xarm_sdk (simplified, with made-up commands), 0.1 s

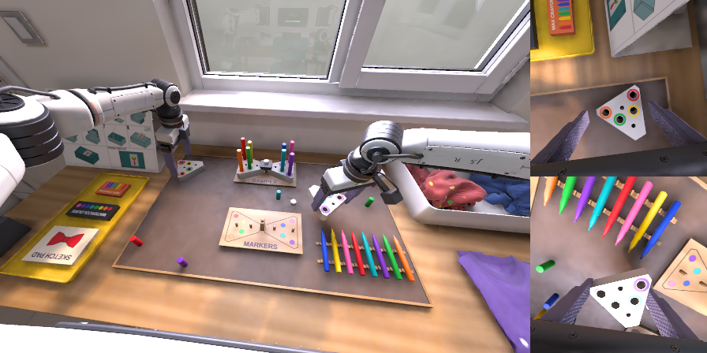R 476 -163 80, 17 6 -98, -34 94 0, 95. L 617 372 75, 0 17 -99, 100 0 0, 112. Base. Camera 149 7 528, 68 6 -73, 9 -100 0
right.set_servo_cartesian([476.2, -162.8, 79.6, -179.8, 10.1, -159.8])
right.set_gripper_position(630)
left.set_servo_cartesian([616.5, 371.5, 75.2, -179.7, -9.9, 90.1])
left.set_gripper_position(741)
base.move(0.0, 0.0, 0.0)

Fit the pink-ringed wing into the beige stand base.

right.set_servo_cartesian([463.9, -142.6, 85.2, -180.1, 10.2, -151.4])
right.set_gripper_position(551)
base.move(-0.1, 0.0, 0.0)
